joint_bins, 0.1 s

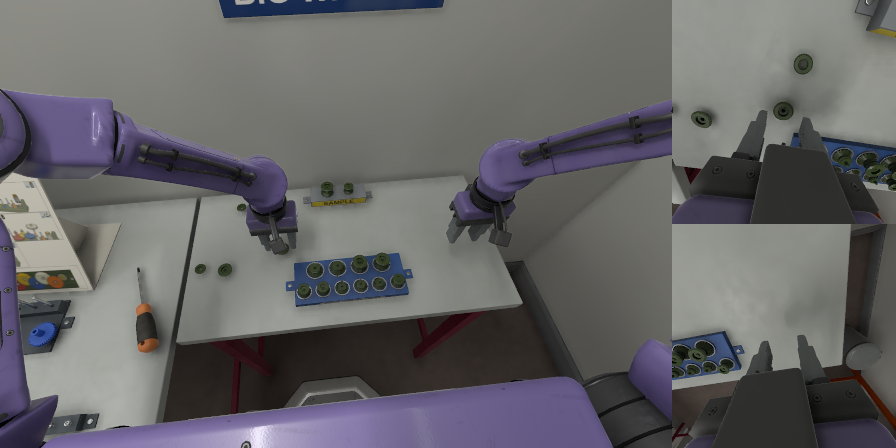R joints 151 29 1 121 -35 -42 36, 423 -310 92, 0 0 -100, 1 -100 0, 38. L joints 124 8 33 102 -38 -49 70, 470 86 45, 0 0 -100, 1 -100 0, 47. Torso joints 733. Base. Head -6 57. Camera 121 -7 636, 55 -6 -84, -10 -99 0

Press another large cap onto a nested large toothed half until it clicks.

128 128 128 128 128 128 128 103 128 128 128 128 128 128 128 128 128 128 128 128 128 128
